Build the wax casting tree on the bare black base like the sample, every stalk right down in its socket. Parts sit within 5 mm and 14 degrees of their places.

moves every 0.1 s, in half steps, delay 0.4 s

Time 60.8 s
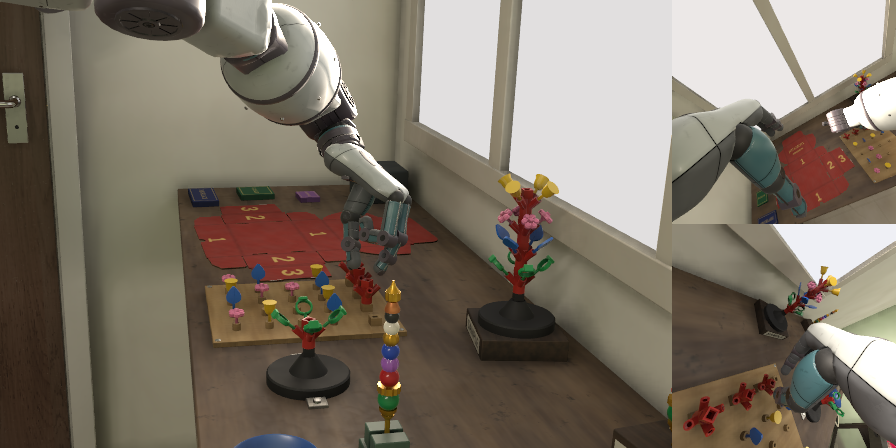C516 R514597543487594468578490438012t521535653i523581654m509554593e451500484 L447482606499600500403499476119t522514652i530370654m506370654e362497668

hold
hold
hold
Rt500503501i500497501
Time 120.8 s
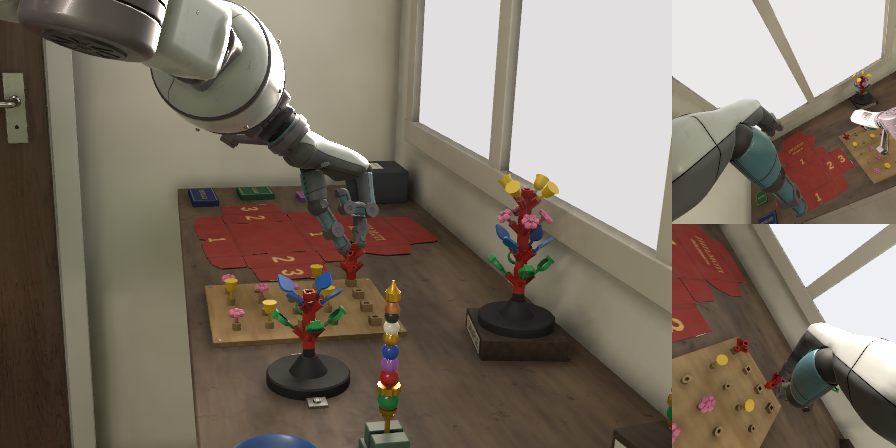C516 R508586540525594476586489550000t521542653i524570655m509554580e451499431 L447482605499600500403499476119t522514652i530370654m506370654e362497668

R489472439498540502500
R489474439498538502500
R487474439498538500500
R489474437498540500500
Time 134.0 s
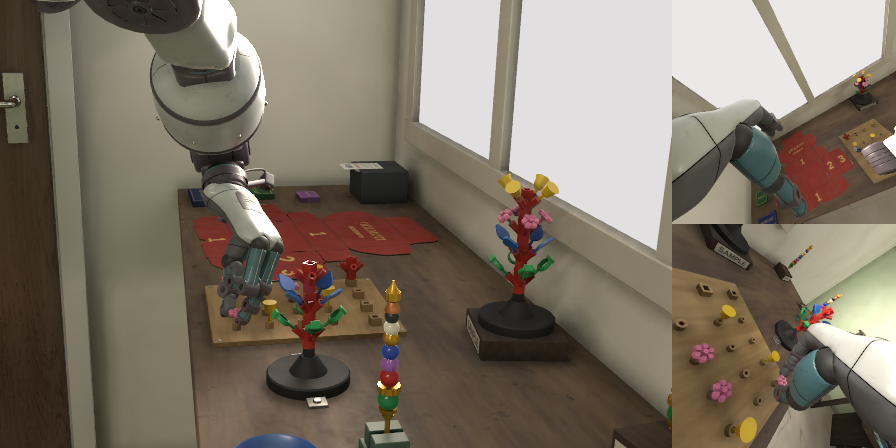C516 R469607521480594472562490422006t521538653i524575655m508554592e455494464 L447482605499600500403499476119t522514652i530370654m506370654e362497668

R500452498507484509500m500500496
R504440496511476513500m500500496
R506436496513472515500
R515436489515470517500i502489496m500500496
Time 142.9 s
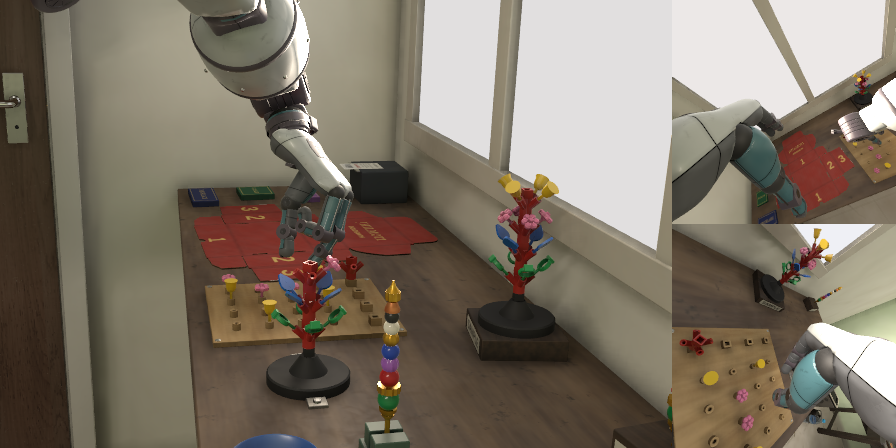C516 R489592541476594476575502433017t521532653i523584655m509554593e454486475 L447482605499600500403499476119t522514652i530370654m506370654e362497668

R498542506
R500532498
R500522498500500500500
hold
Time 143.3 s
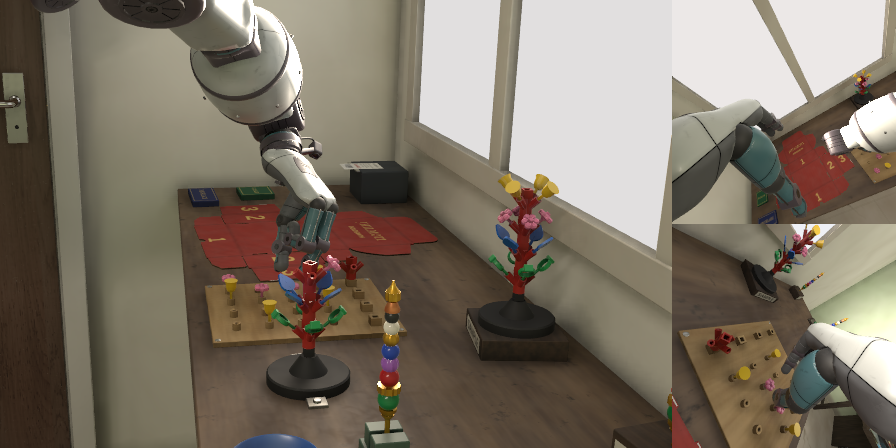C516 R487602550479594473562491422017t521532653i523584655m509554593e450496491 L447482605499600500403499476119t522514652i530370654m506370654e362497668

hold
R500500500
hold
Rt500503500i500497500
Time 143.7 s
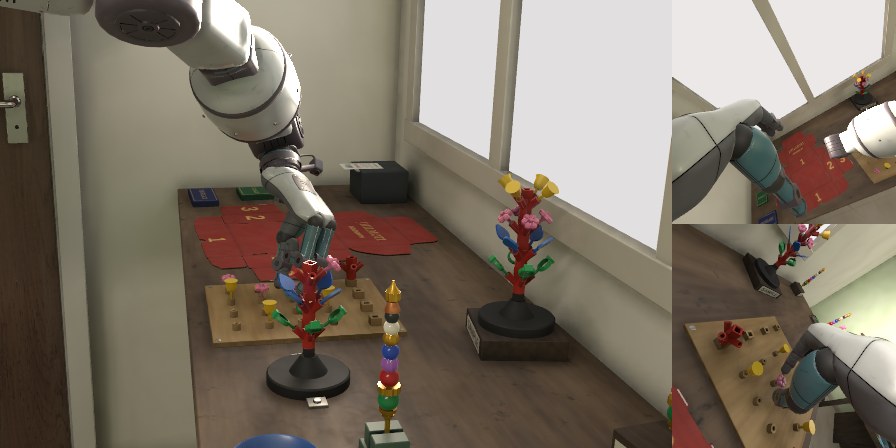C516 R487606549479594473562491422017t521532653i523584655m509554593e449500492 L447482605500600500403499476119t522514652i530370654m506370654e362497668

Rt500505500i500494500
Rt500505500
Rt500504500i501494500
Rt500504500i501494500
Rt500504500i501494500
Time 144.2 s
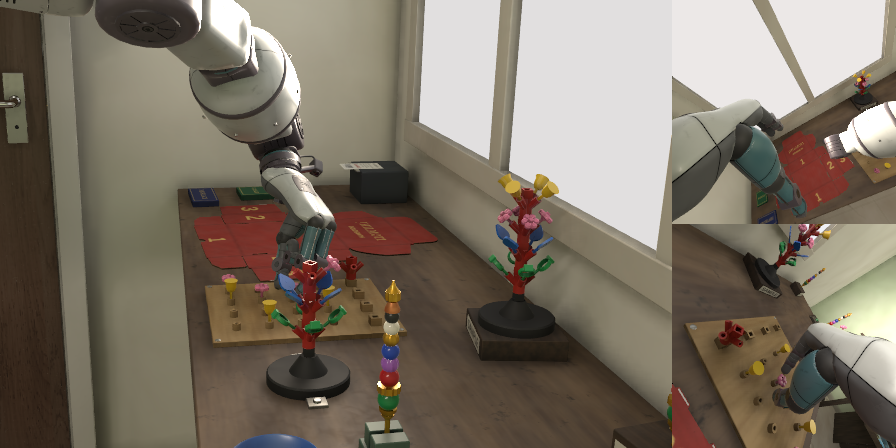C516 R487606549479594473562491422015t521533653i523583655m509554593e449500492 L447482605499600500403499476119t522514652i530370654m506370654e362497668

Rt500501499i500498499
Rt501505498i501494498m500500498
Rt501510497i502490496m500499496
Rt501512497i502489497
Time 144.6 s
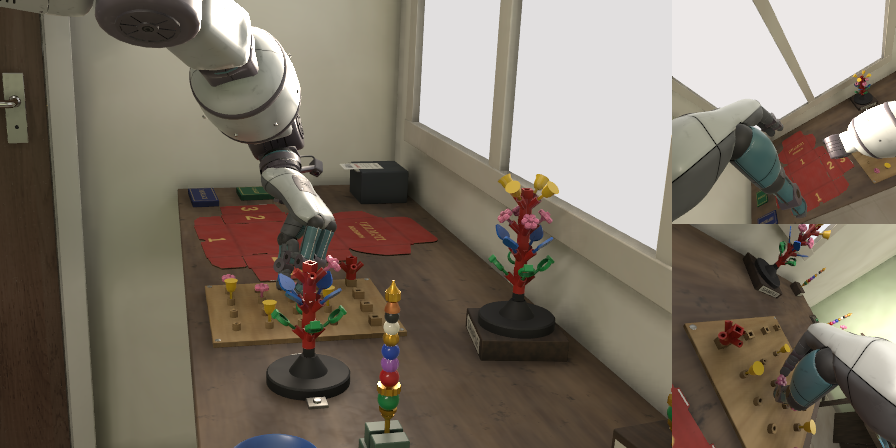C516 R487606549479594473562491422007t522538653i524576655m509554593e449500492 L447482605499600500403499476119t522514652i530370654m506370654e362497668

R500498500m500500496
R500488500m500500496
R500476498500502500500m500500496
R500466494504512502500m500500496
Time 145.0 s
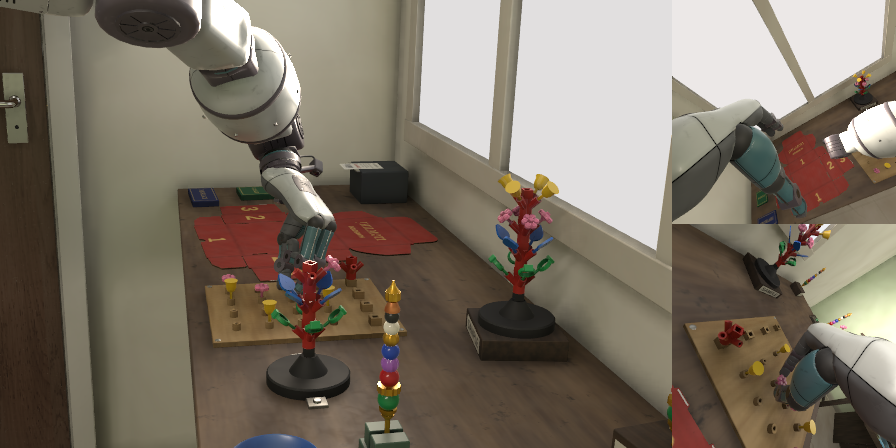C516 R487607549479594473562491422005t522539653i524574655m509554590e449500492 L447482605499600500403499476119t522514652i530370654m506370654e362497668

R501464488506522504500
R502466476508530507500m500500496
R503470466509534509500
R501474458511536509500m500500496
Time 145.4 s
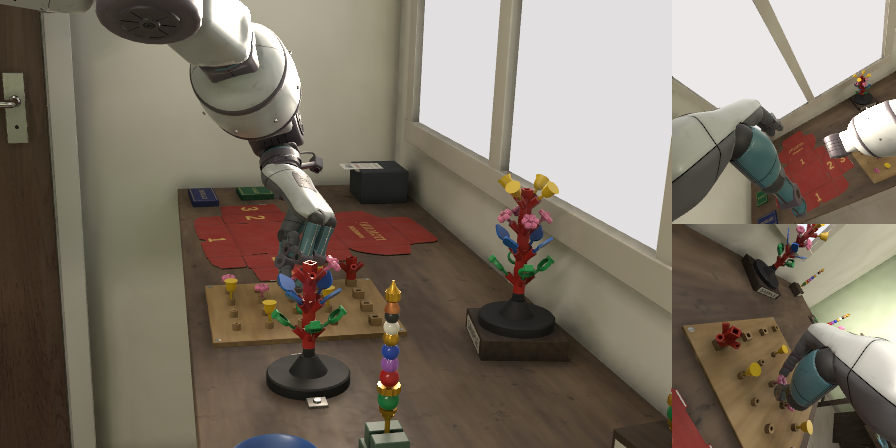C516 R487603549479594473561491421005t522539653i524575655m509554586e450497490 L447482605500600500403499476119t522514652i530370654m506370654e362497668

R501476456512538507500
R499478456512538505500m500501498
R499478456512538505500e511486433
R499480454512536505500e511468437
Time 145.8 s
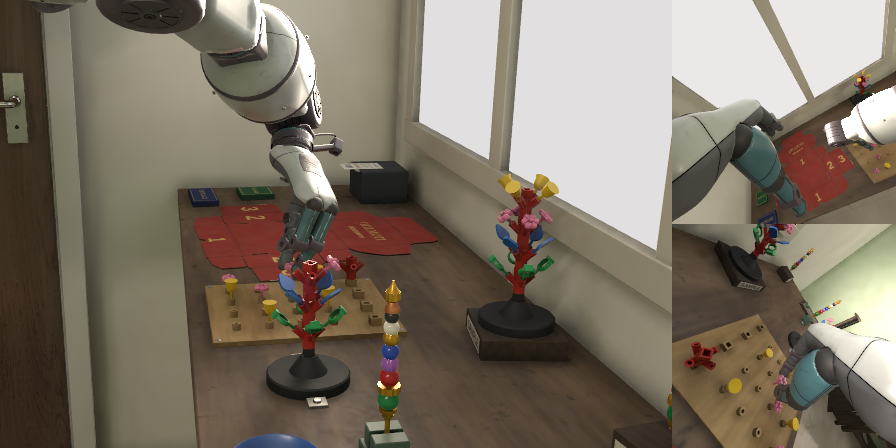C516 R487596544470594485542499409005t522539653i524575655m509554581e452495481 L447482605500600500403499476119t522514652i530370654m506370654e362497668

R499478454512536503500e507468432
R499478454514538503500e504480424
R498480452514538503500
R498484452512536501500
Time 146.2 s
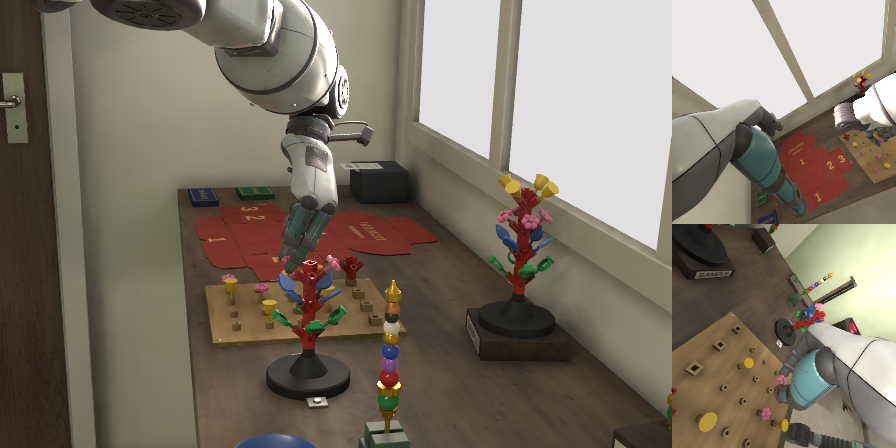C516 R486592536466594502516508402005t522539653i524575655m509555579e455492467 L447482605499600500403499476119t522514652i530370654m506370654e362497668

R497482454512536499500
R497482454512536499500
R495482454512538499500
R495484454512538499500
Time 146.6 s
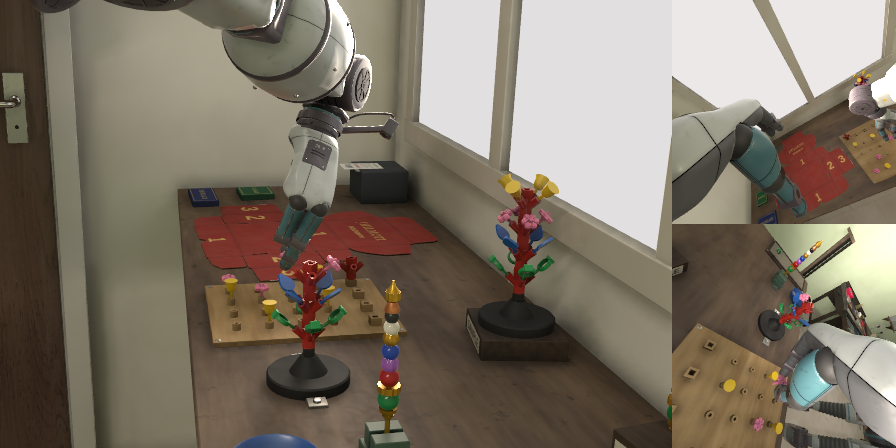C516 R486588527468592520489518402005t522539653i524575655m509555579e455489450 L447482605500600500403499476119t522514652i530370654m506370654e362497668

R495484454512536497500
R495484454512536495500
R493484453512536495500e471506410
R493482455512536495500
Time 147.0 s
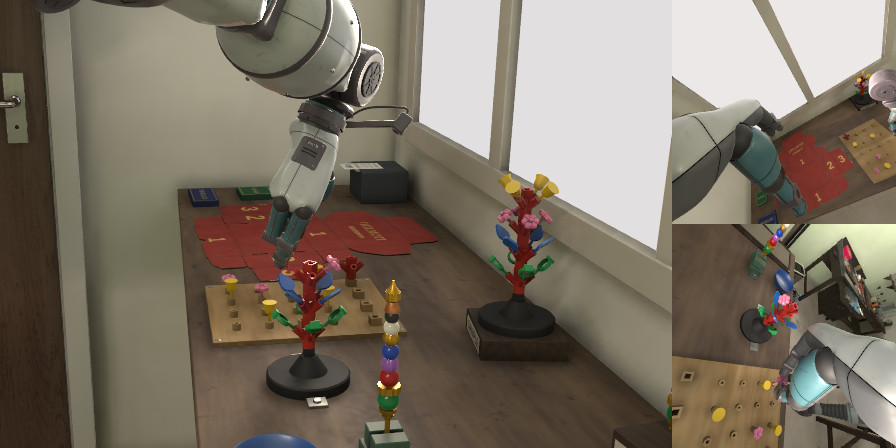C516 R485584518477591536464526410005t522539653i524575655m509555579e452488431 L447482605500600500403499476119t522514652i530370654m506370654e362497668

R493484455510536495500t502510498m500501500
R495482456511536493500
R495484456509536493500
R493486455509536491500
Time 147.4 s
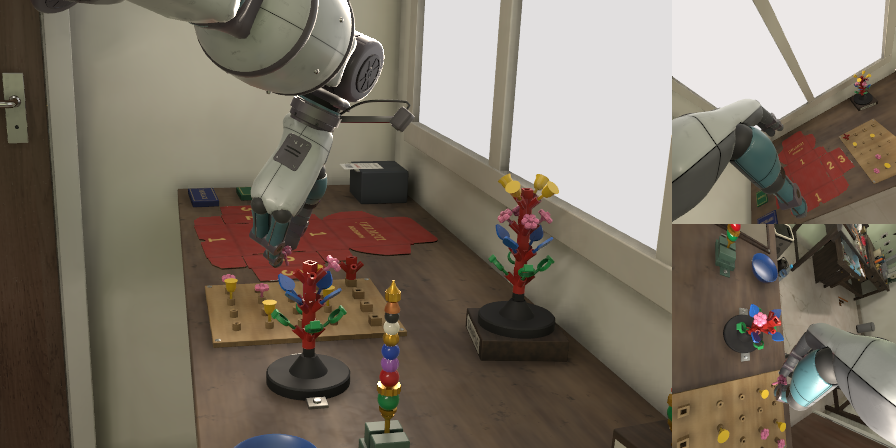C516 R485580509492587548444536425005t522539653i524575655m509555579e446488412 L447482605500600500403499476119t522514652i530370654m506370654e362497668

R493484457509536491500
R493484457509536491500
R495484460507536490500
R493486459505536490500
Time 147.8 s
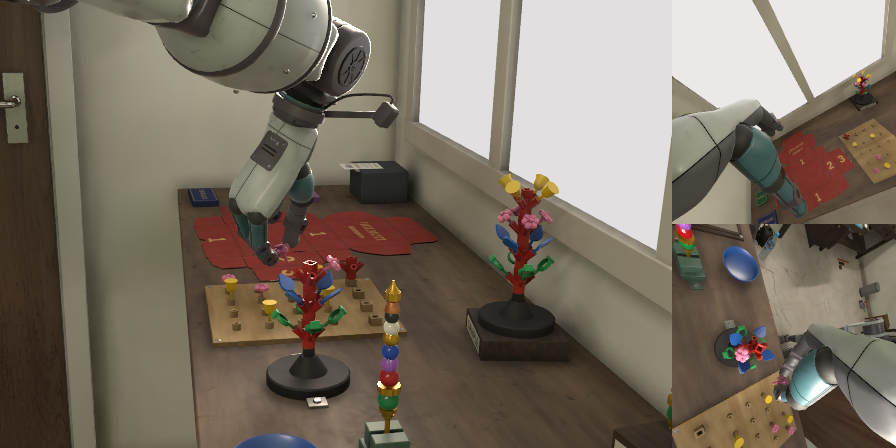C516 R485577500511584553429544445006t522539653i524575655m509556579e438487396 L447482605500600500403499476119t522514652i530370654m506370654e362497668

R495488462505534490500
R496490468505528492500
R500494476502520494500
R503500484500514496500
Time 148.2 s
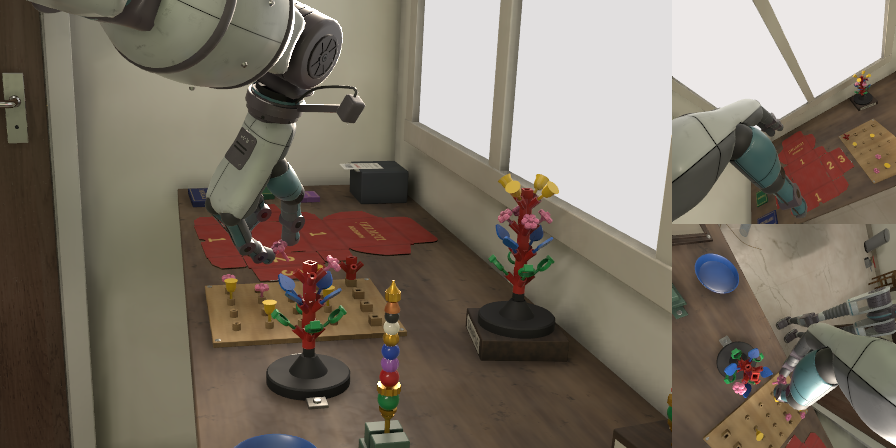C516 R484573491531579552421552468006t522539653i524575655m509556579e429486383 L447482605500600500403499476119t522514652i530370654m506370654e362497668

R507506492500508498500e494494494
R504506498
hold
hold
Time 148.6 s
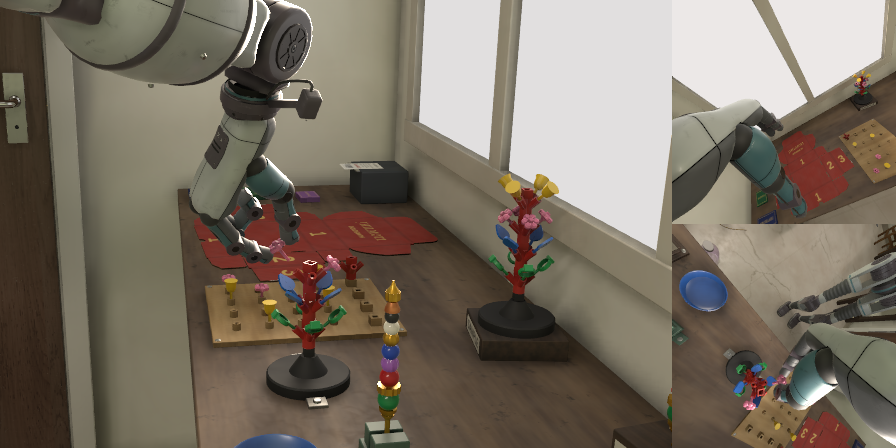C516 R484571484545576547419557485006t522539653i524575655m509556579e423486376 L447482605500600500403499476119t522514652i530370654m506370654e362497668

hold
R500500502500500498500
R500502504498504498500
R500506506496506500500
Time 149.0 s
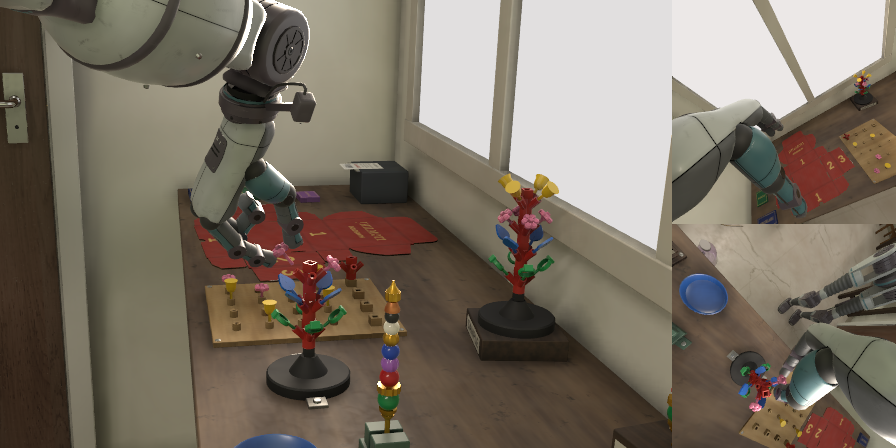C516 R485572484546576546419557487006t522539653i524575655m509556579e423485376 L447482605499600500403499476119t522514652i530370654m506370654e362497668

R504508506
R506508504498500500500
R506506500
R504504498
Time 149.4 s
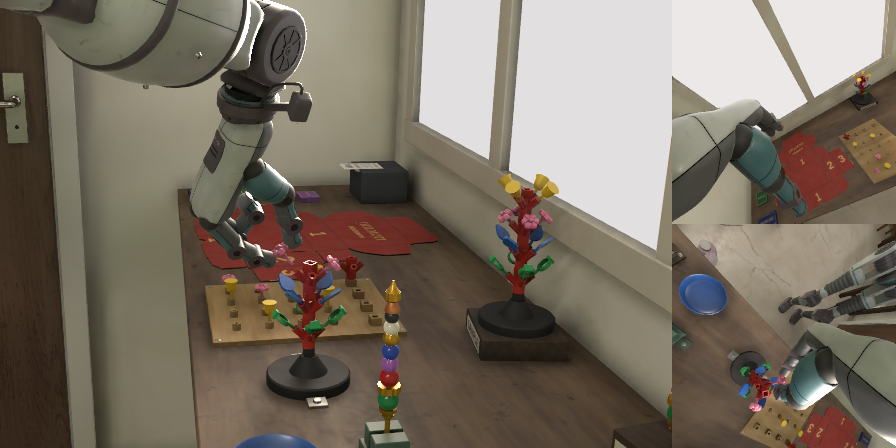C516 R485573484548576544420558488006t522539653i524575655m509556579e424485377 L447482605499600500403499476119t522514652i530370654m506370654e362497668

R502504500
R502506500
R504508500
R504508500
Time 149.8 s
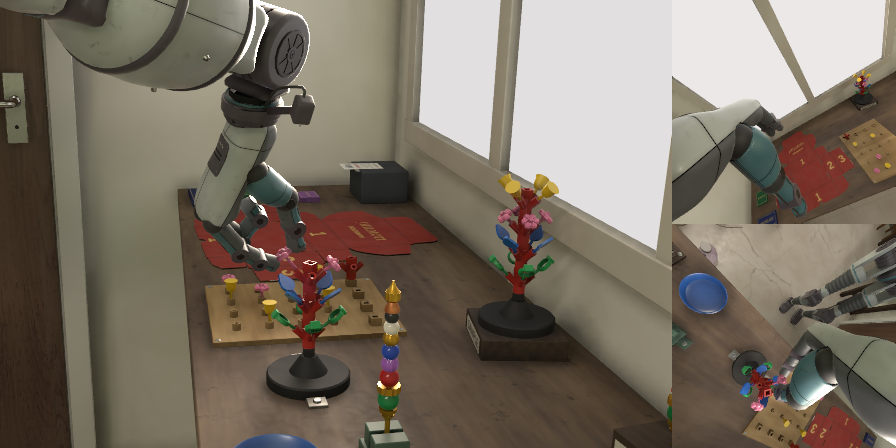C516 R486574485548576544420558487006t522539653i524575655m509556579e425486378 L447482605499600500403499476119t522514652i530370654m506370654e362497668

R506508502
R506508500
R504506498502500498500
R500502496504500496500
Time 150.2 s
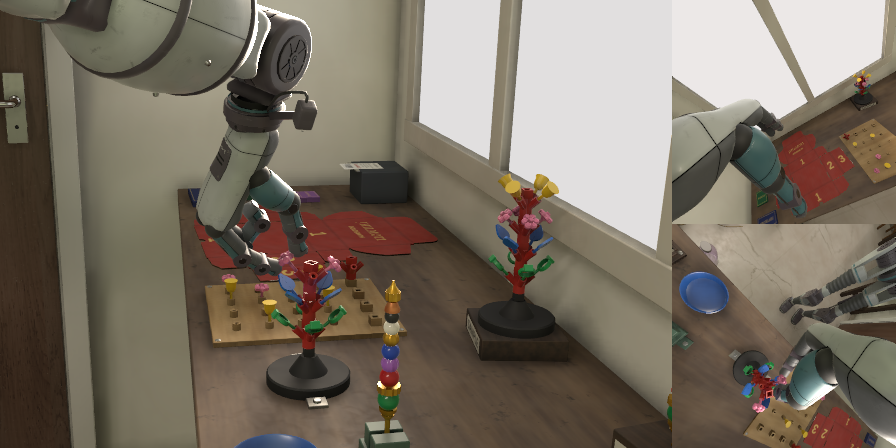C516 R487575485548576544419558487006t522539653i524575655m509556579e425486378 L447482605499600500403499476119t522514652i530370654m506370654e362497668

hold
hold
hold
hold
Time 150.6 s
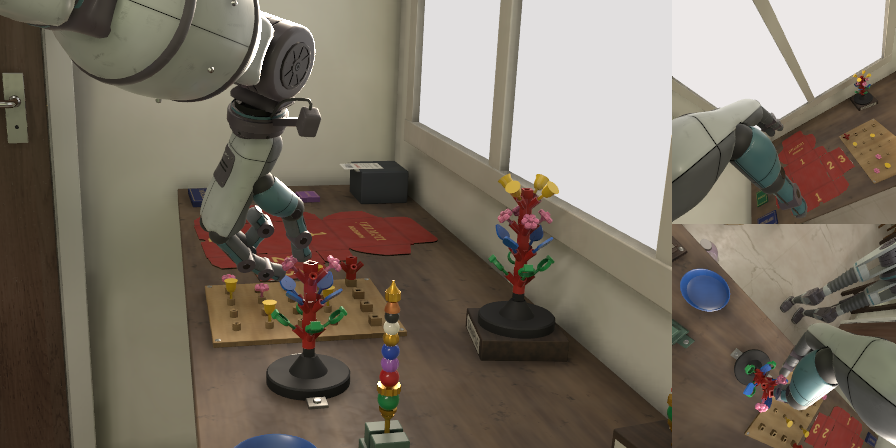C516 R488576485549575545420559488006t522539653i524575655m509556579e425487378 L447482605499600500403499476119t522514652i530370654m506370654e362497668

hold
hold
hold
hold
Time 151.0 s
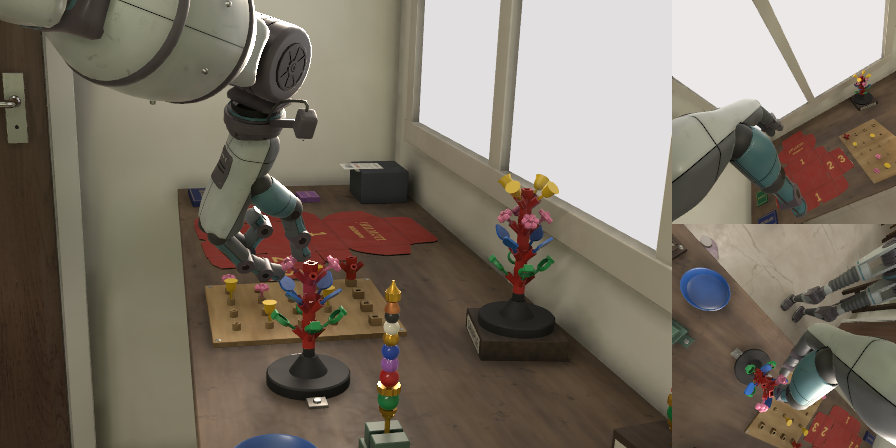C516 R488576485549575545420559488006t522539653i524575655m509556579e424487377 L447482605499600500403499476119t522514652i530370654m506370654e362497668

hold
hold
hold
Rt501506498i500494498
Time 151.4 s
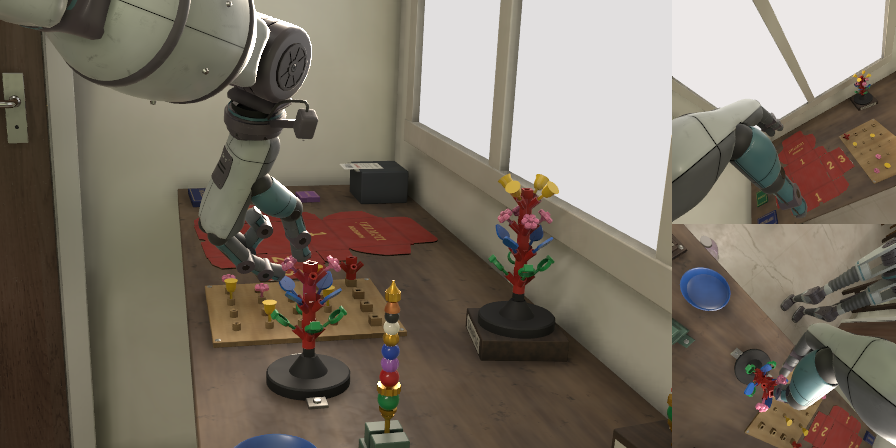C516 R488576485549575545420559488006t522539653i524575655m509556579e424487377 L447482605499600500403499476119t522514652i530370654m506370654e362497668

Rt500501500i500499500
Rt500499500i500501500
hold
Rt500499500i500501500
Rt500499500
Rt500496500i499504500
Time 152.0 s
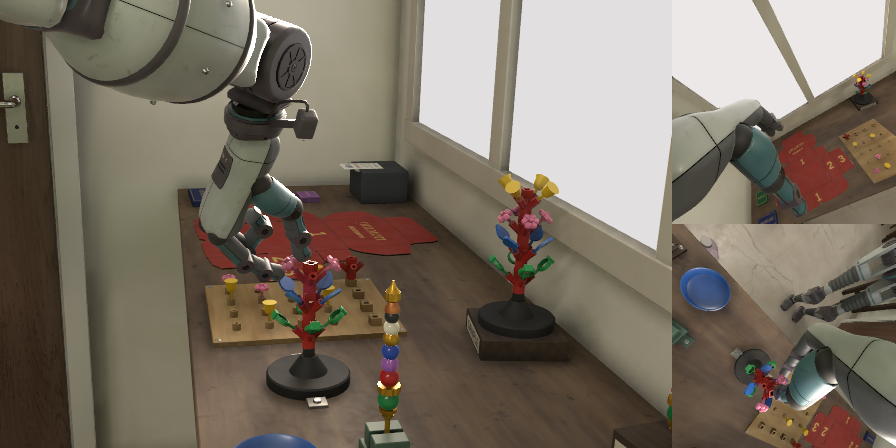C516 R488576485549575545420559488007t522538653i524576655m509556579e424487377 L447482605499600500403499476119t522514652i530370654m506370654e362497668

Rt500493500i499507500m500501504
Rt500495500m500498508
Rt500498500m500499505
Rm500499508
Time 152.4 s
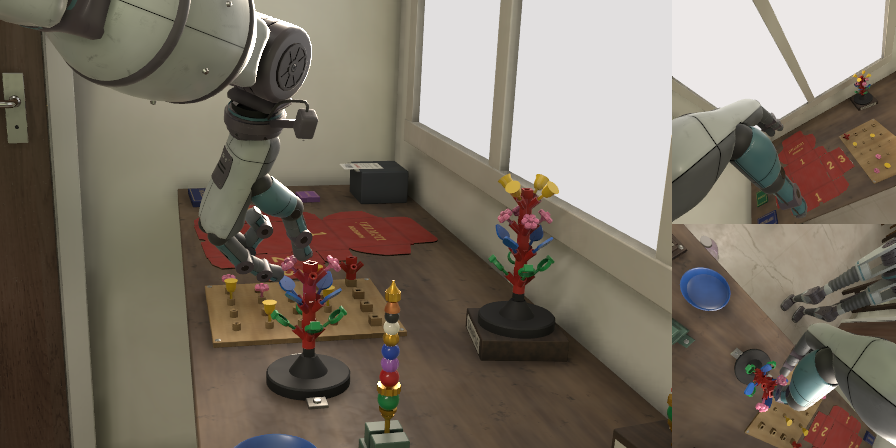C516 R488576485549575545420559488009t522537653i524577655m509556579e424487377 L447482605499600500403499476119t522514652i530370654m506370654e362497668

Rm500500507
R498498500
R492492499
R486484501500496502500m500500501
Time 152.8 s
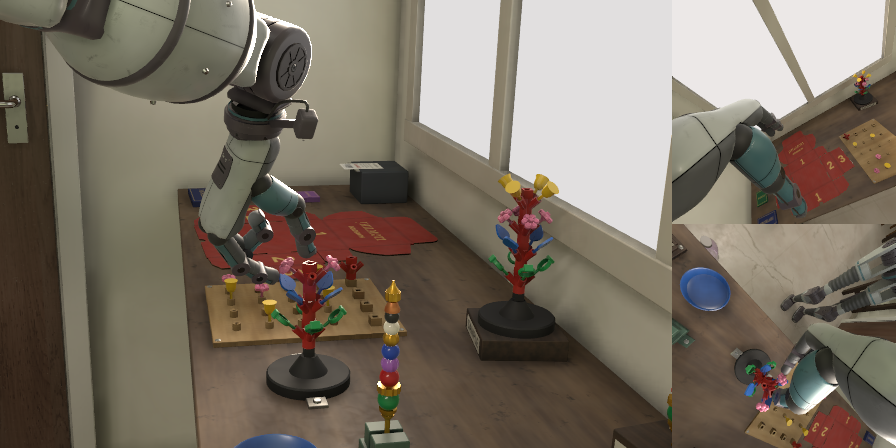C516 R488576485549575545420559488017t522532653i523584655m509554585e424487377 L447482605499600500403499476119t522514652i530370654m506370654e362497668

R479482512500490506500
R478486528497484510500
R482500549495478516500
R489512561493472519500e555500568
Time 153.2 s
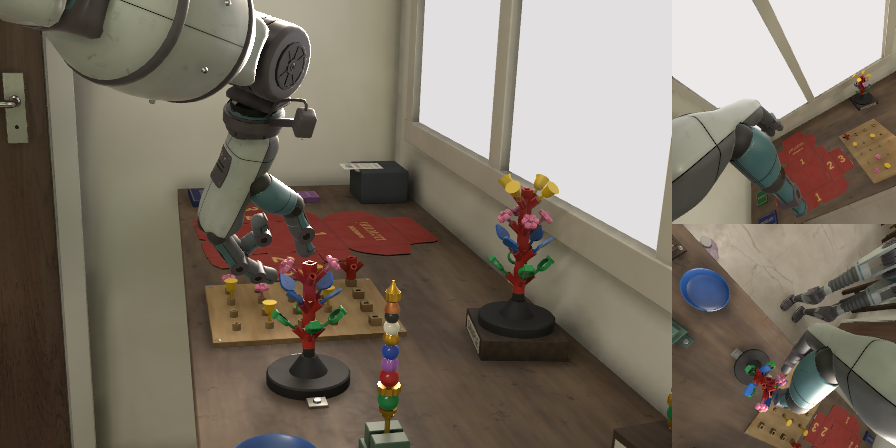C516 R487575485549575545420559488017t522532653i523584655m509554592e424487377 L447482605499600500403499476119t522514652i530370654m506370654e362497668

R495520568493470519500e562504583
R497520568491470519500e561508591
R495522568491470519500e559512597
R497522570489470517500
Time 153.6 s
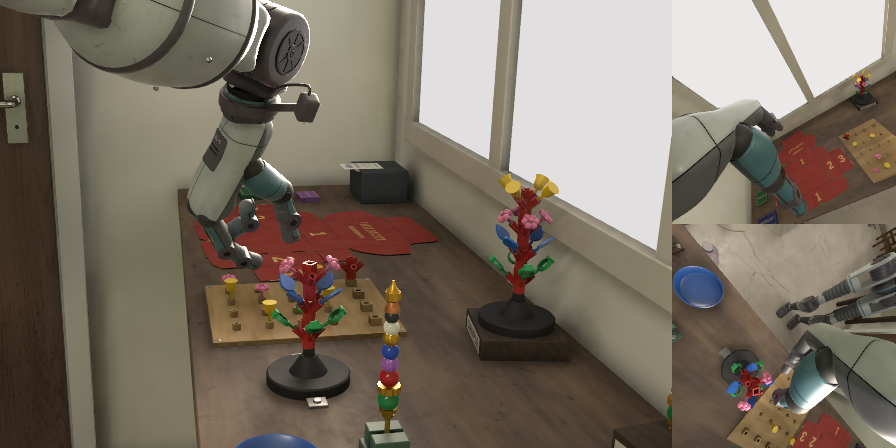C516 R482574492536579549418552476017t522532653i523584655m509554592e431487385 L447481605500600500403500476119t522514652i530370654m506370654e362497668

R497524568487470517500
R497526570487470517500
R497526570487470515500
R497526570485470513500
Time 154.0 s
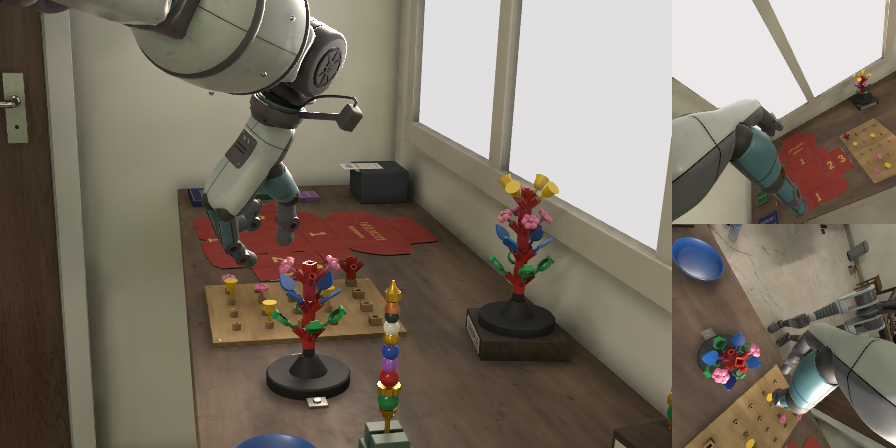C516 R480579506513586549419538455017t522532653i523584655m509554592e443488405 L447482605499600500403499476119t522514652i530370654m506370654e362497668

R497526568483470513500
R497526568483470513500
R497530570483470511500
R497532570481470509500
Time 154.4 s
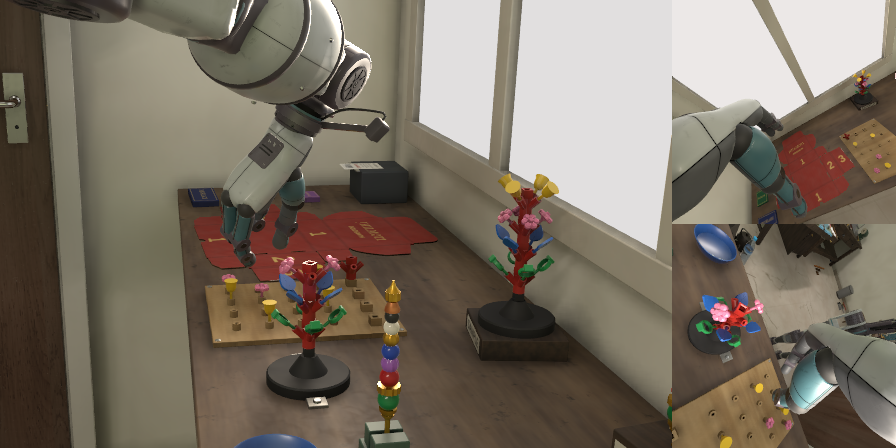C516 R478584520493591541428523435017t522532653i523584655m509554592e452493429 L447482605499600500403499476119t522514652i530370654m506370654e362497668

R495536568481470509500e498520640
R495538564481472509500
R496542554481474507500
R497546540486478503500
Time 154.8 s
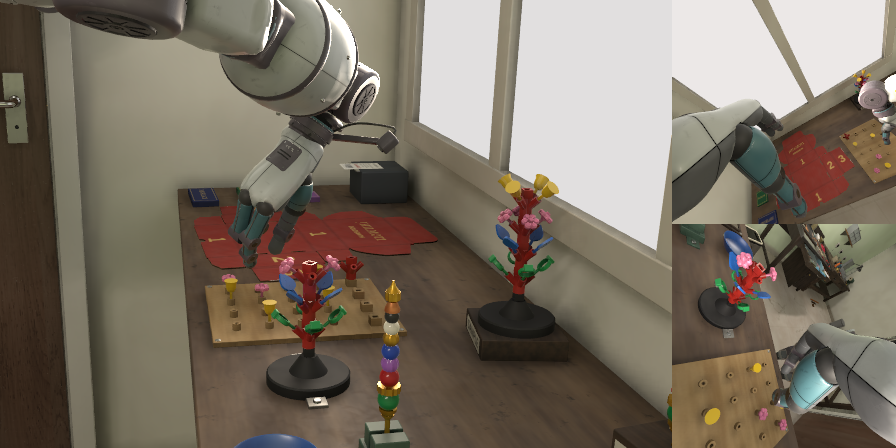C516 R477590534476594526443508419017t522532653i523584655m509554592e455498456 L447482605499600500403499476119t522514652i530370654m506370654e362497668

R499548520492488499500
R502542504
R502532496
R500520496
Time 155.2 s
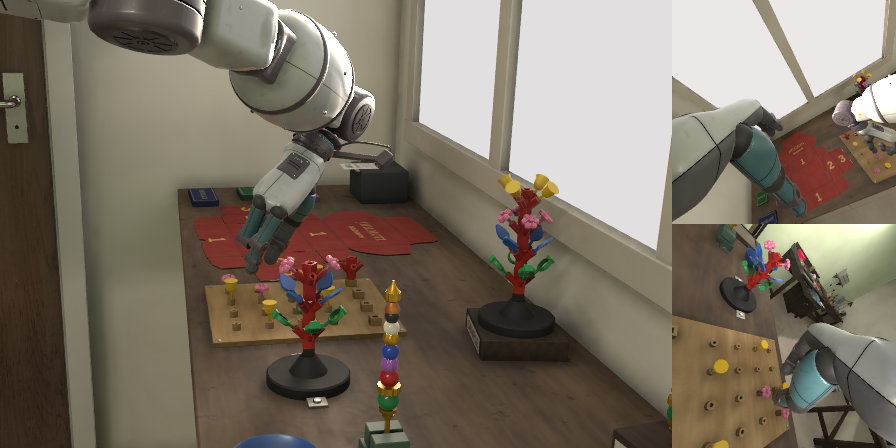C516 R475598545466594508460493409017t522532653i523584655m509554592e451504483 L447482605499600500403499476119t522514652i530370654m506370654e362497668

hold
hold
hold
hold
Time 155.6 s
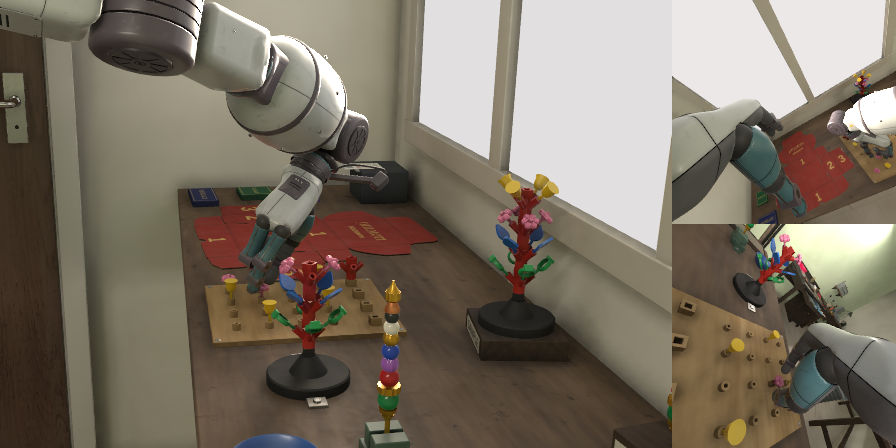C516 R476606547466594505463491408017t522532653i523584655m509554592e449509486 L447482605499600500403499476119t522514652i530370654m506370654e362497668

Rt499503500i500495500
R502500500t500505500i501493500
Rt500505500i501493500
Rt500505500i501493500
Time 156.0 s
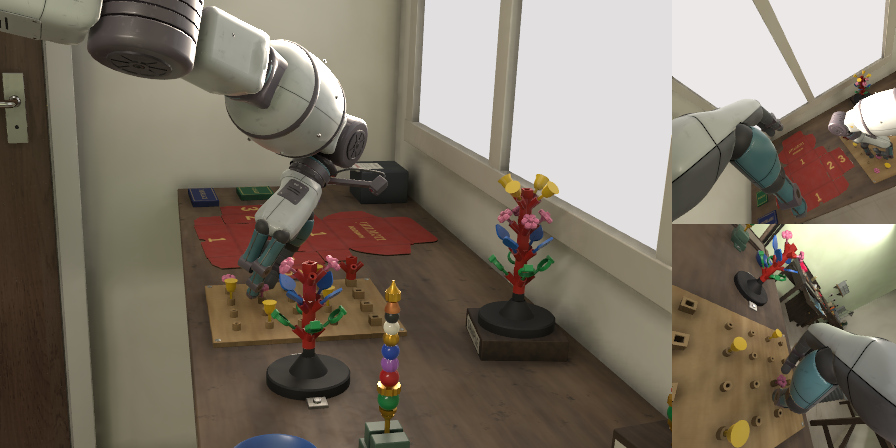C516 R475606547466594505463491408017t522532653i523584655m509554592e449509486 L447482605499600500403499476119t522514652i530370654m506370654e362497668

R498500500500498500500t500504500i501494500
Rt500505500i500498500
R500500500t500503499i500495498
Rt500508498i501491497m500500497
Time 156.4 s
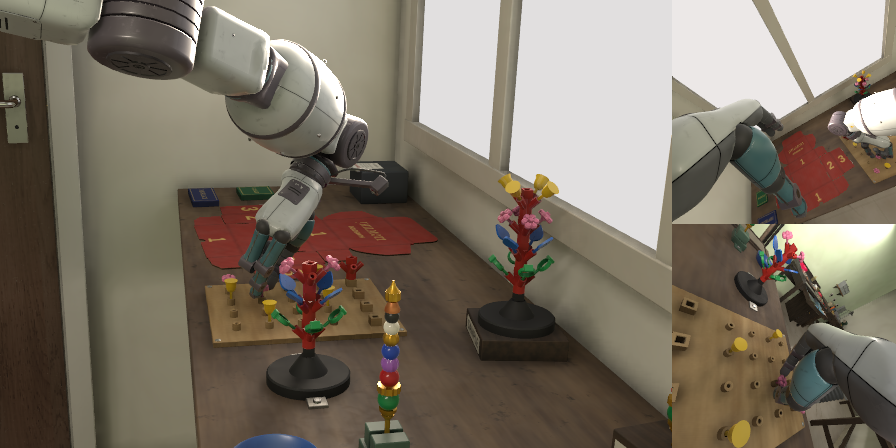C516 R476606547466594505463491408008t522537653i524576655m509554592e449509486 L447482605499600500403499476119t522514652i530370654m506370654e362497668

Rt501511496i502486495m500499496
Ri502488496
R500496500t501512496i502487496m500500496
R500486500t501512497m500500496
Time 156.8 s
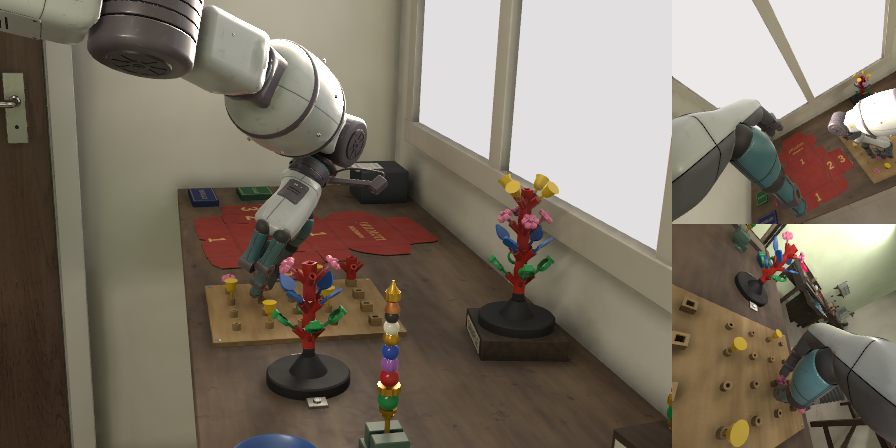C516 R476606547466594504464491407006t522538654i524574655m509554592e449509486 L447482605499600500403499476119t522514652i530370654m506370654e362497668

R502472498502500500500m500500496
R503458488506496498500m500500496
R508450471510492497500
R516442445514488497500m500500496
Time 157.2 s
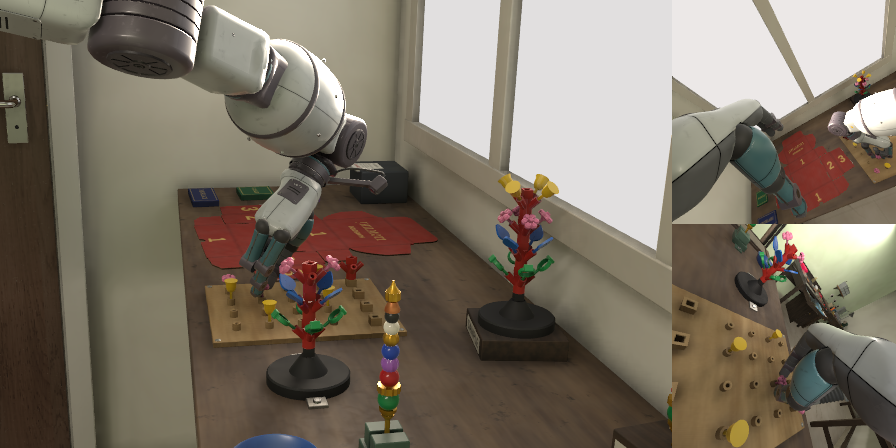C516 R476605547466594504464491407005t522539653i524574655m509554586e449508486 L447482605499600500403499476119t522514652i530370654m506370654e362497668

R522440423518486497500
R525440414522484496500
R527444410524482496500m500501498
R529444406524482498500e497448373
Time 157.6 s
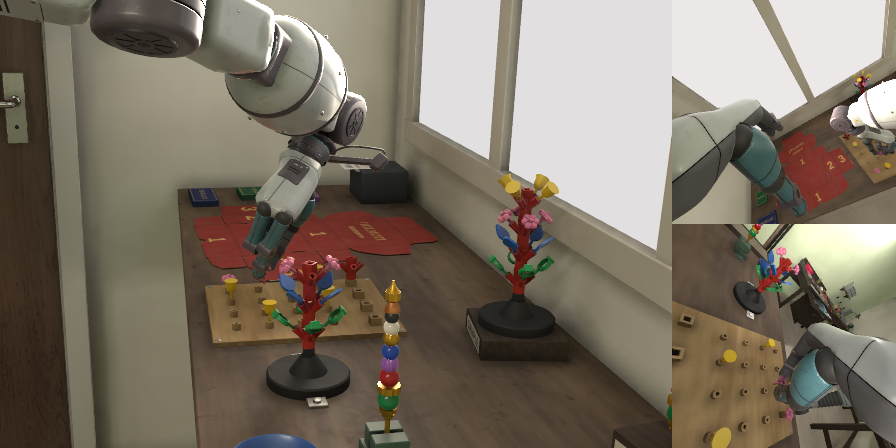C516 R477595541468594509469498405005t521538653i524573655m509554582e453499474 L447482605500600500403499476119t522514652i530370654m506370654e362497668

R529446406522484498500
R529446406522484500500
R529450406522482500500
R531450404524482500500
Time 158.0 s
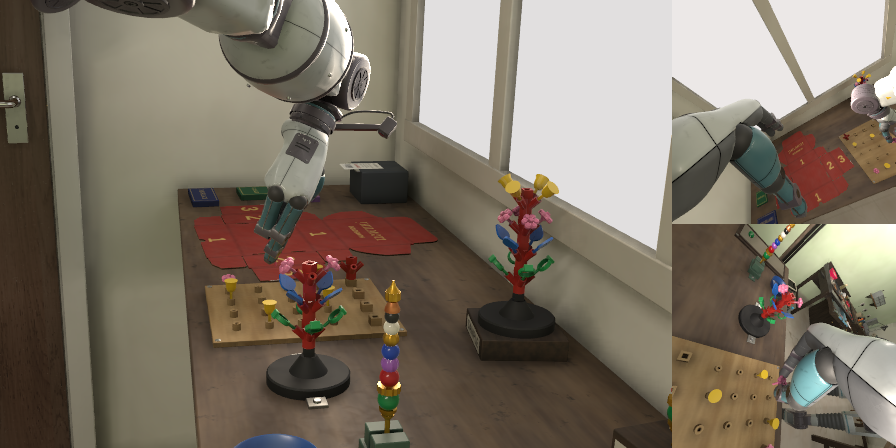C516 R483583523469593521481515403005t521538653i524573655m509555579e455488446 L447482605500600500403499476119t522514652i530370654m506370654e362497668

R531452404524484502500
R529454402524484502500e461478399
R529458404524484502500
R531462406522484502500
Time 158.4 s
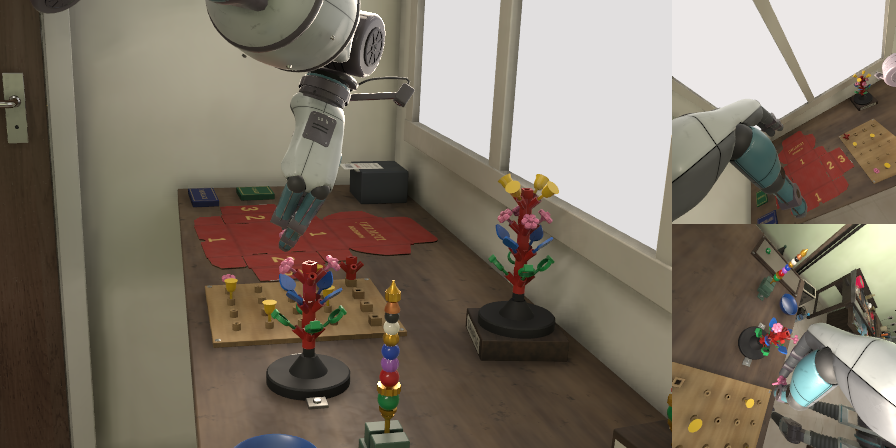C516 R489572504467589532494532405005t521538653i524573655m509555579e450481422 L447482605500600500403499476119t522514652i530370654m506370654e362497668

R528480416520484501500
R523510436518486501500
R515538461516488503500
R507548486512490503500
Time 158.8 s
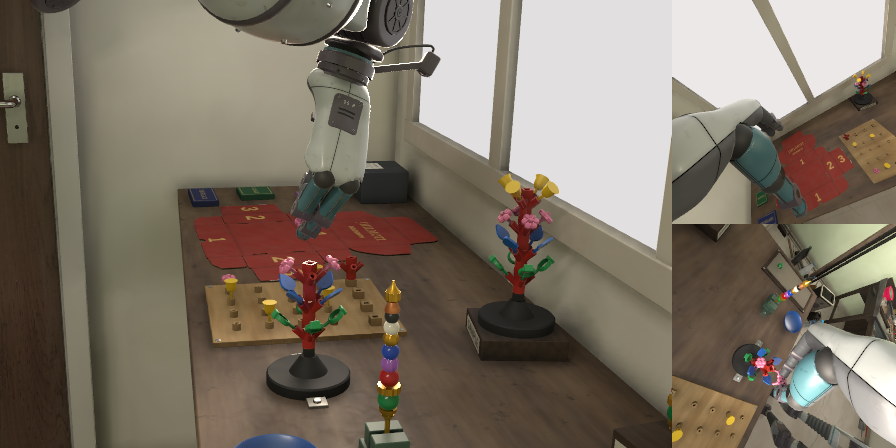C516 R495563484461582542504547412005t521538653i524573655m509555579e441478402 L447482605500600500403499476119t522514652i530370654m506370654e362497668

R502544502508494501500
R497530508504496500500
R497518508
hold
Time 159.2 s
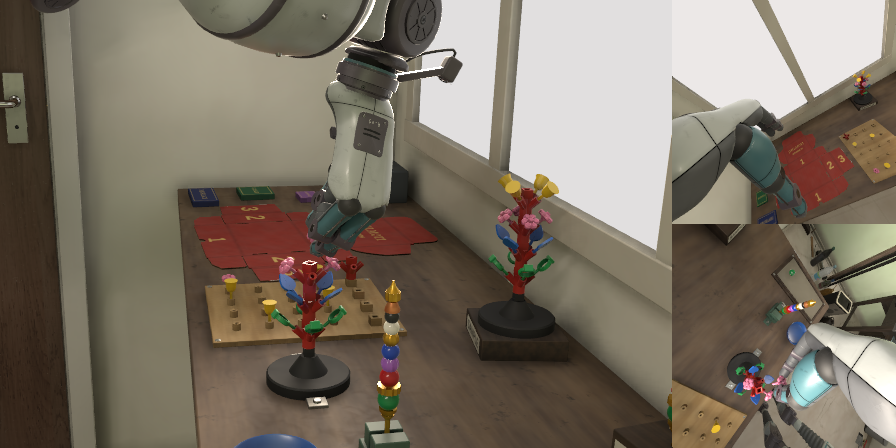C516 R498568475455576547511557419005t521538653i524573655m509555579e438483395 L447482605500600500403499476119t522514652i530370654m506370654e362497668

R500502502
Re500494500
R500502500502500500500
R500500500
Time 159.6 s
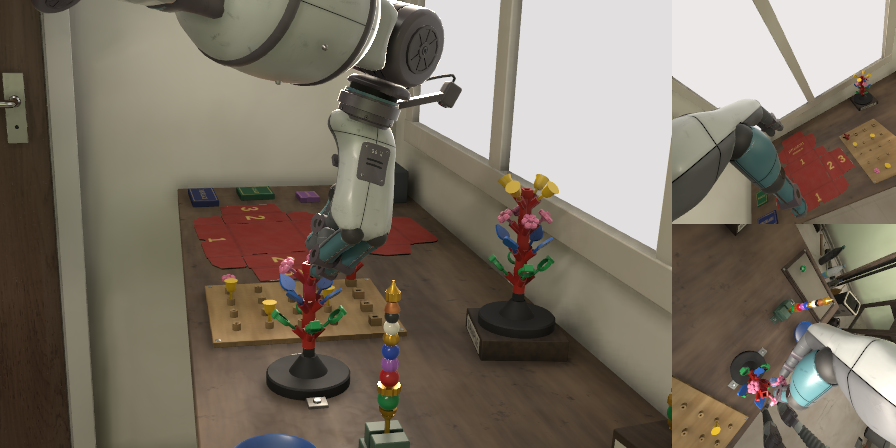C516 R498572476454575548512559420005t521538653i524573655m509555579e438485396 L447482605500600500403499476119t522514652i530370654m506370654e362497668

hold
R500500500498500498500
R500500502496500496500
R498502506494500496500
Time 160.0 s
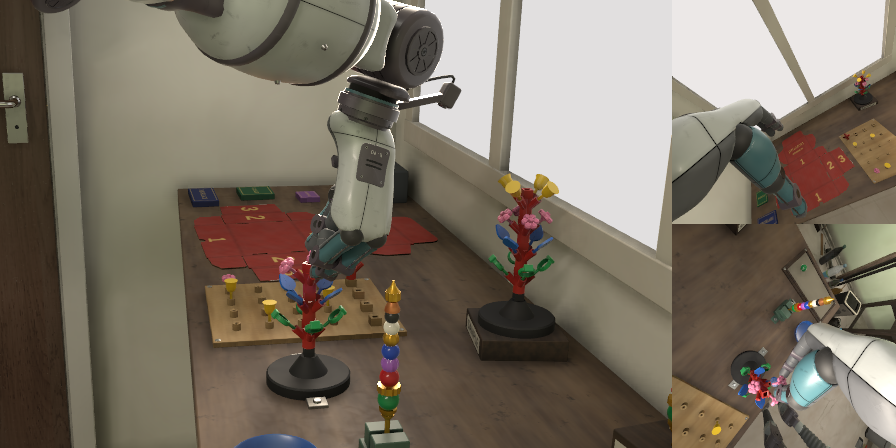C516 R498573476454574548512559420005t521538653i524573655m509555579e438485396 L447482605499600500403499476119t522514652i530370654m506370654e362497668

R497506508
R498508506498500498500
R500508504
R500504504
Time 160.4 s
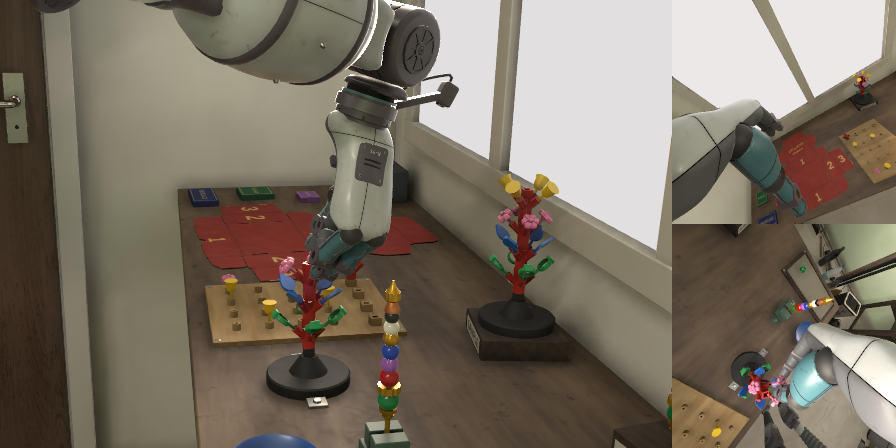C516 R498573476456577547513557419005t521538653i524573655m509555579e438484396 L447482605499600500403499476119t522514652i530370654m506370654e362497668

R500504504
R500504504
R500508504
R498508506
